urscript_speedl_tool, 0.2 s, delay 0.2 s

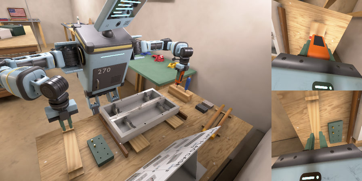R -280 484 424, 1 100 0, 81 0 59, 17. L 386 480 974, -1 100 -1, 82 1 58, 42. Base. Camera 643, 3 54 84, 100 -6 0

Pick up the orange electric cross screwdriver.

speedl(in_tool([0.000, 0.000, 0.000, 0.00, 0.00, 0.00]), a=5) # right
rq_move(216) # right
speedl(in_tool([0.000, -0.001, -0.152, 0.00, 0.00, 0.00]), a=5) # left
rq_move(181) # left
set_base([0.000, 0.000, 0.00])
